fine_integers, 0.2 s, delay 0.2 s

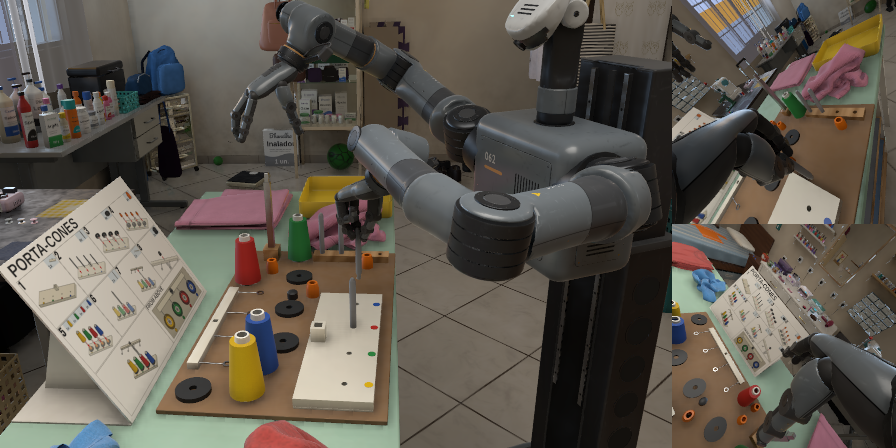R 496 -296 341, 0 0 -100, 100 0 0, 96, tips 17 -13 122, 29 106 123, 6 107 125, -18 107 121. L 361 -148 159, 3 -8 -100, -45 89 -8, 2, tips 17 -39 123, 25 -58 124, 6 -57 124, -13 -42 57. Camera 749 888 623, -29 -88 -37, -95 32 -3
49576,-29614,34137,-22210,-22214,-21,9600,1685,-1270,12194,2906,10596,12349,560,10700,12461,-1797,10679,12108,36129,-14820,15869,-7282,30430,-1267,224,1695,-3890,12312,2451,-5811,12395,560,-5718,12383,-1346,-4194,5718

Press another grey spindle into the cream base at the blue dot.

49560,-29596,34139,-22204,-22226,-5,9600,1682,-1267,12194,2905,10594,12350,560,10698,12462,-1797,10677,12109,39029,-10645,13991,-8528,30139,-1153,59,1801,-5093,11906,2351,-5205,12190,560,-5174,12134,-1323,-4115,5760
